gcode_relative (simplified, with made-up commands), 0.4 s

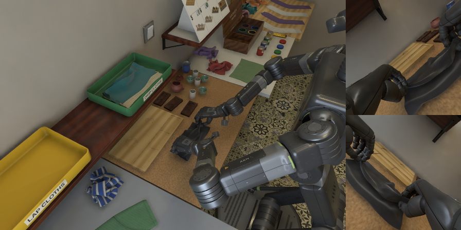R 465 -62 35, 23 7 -97, 96 18 23, 0, tips 16 43 122, 21 57 125, 5 56 124, -12 53 121, -28 55 110. L 478 132 38, 26 -8 -96, -95 19 -27, 0, tips 16 -44 122, 21 -57 125, 4 -54 124, -13 -52 122, -27 -54 109. Base. Camera 142 795 1047, 35 -60 -72, -87 -50 0

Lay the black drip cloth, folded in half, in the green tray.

T1 G91 G1 X-1.4 Y0.0 Z-7.2 A0.1 B-0.1 C0.0 S0.0
T2 G91 G1 X-4.1 Y-0.3 Z-9.8 A0.0 B-0.1 C0.0 S0.0
